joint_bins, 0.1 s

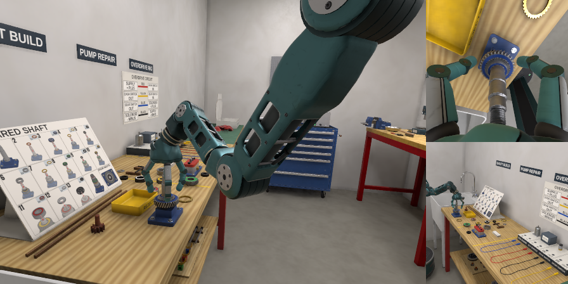R joints 15 29 90 26 -88 143, 570 -77 87, 0 0 -100, -87 -48 0, 81, tips 0 -49 153, 42 24 152, -42 24 152. Torso joints 717. Base. Camera -26 355 381, 67 -71 -19, -72 -69 4

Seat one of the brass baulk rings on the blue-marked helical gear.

128 135 135 128 116 134 155 128 128 128 128 128 128 128 128 128 128 128 128 128
